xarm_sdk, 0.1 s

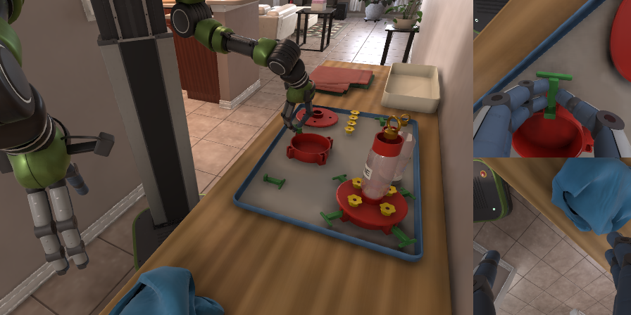R 666 -144 214, 0 0 -100, 100 0 0, 126, tips 0 -75 146, 12 74 147, -12 74 147. L 296 430 51, -1 -6 -100, 0 100 -6, 6, tips 0 12 145, 12 -11 146, -12 -11 146. Base. Camera 1016 -7 510, -78 25 -57, 33 94 -5
right.set_servo_cartesian([666.1, -144.4, 214.1, -179.8, 0.1, 90.0])
right.set_gripper_position(850)
right.move_thumb(0.0, -74.8, 145.6)
right.move_index(11.5, 73.6, 146.7)
right.move_middle(-11.5, 73.6, 146.7)
left.set_servo_cartesian([296.0, 430.0, 51.3, -176.7, -0.5, 179.7])
left.set_gripper_position(42)
left.move_thumb(0.0, 12.0, 144.6)
left.move_index(11.5, -11.4, 146.2)
left.move_middle(-11.5, -11.5, 146.0)
base.move(0.0, 0.0, 0.0)

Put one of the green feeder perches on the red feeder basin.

right.set_servo_cartesian([666.2, -144.3, 214.1, -179.8, 0.1, 90.0])
left.set_servo_cartesian([297.0, 430.4, 50.6, -176.8, -0.5, 179.7])
left.set_gripper_position(0)
left.move_thumb(0.0, -5.7, 136.1)
left.move_index(11.5, 3.6, 139.2)
left.move_middle(-11.5, 1.8, 140.7)
base.move(0.1, 0.1, 0.0)
